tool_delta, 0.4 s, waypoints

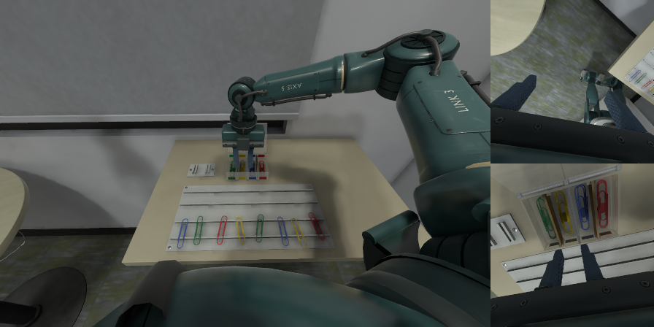R -7 374 387, -2 100 -10, 100 2 0, 28. L -502 70 102, 0 100 0, 93 0 38, 110. Base. Head -22 44. Camera 444, 0 69 72, 100 0 0

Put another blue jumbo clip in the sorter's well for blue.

R385396532499457499500 L501500500 B500500500 E501500
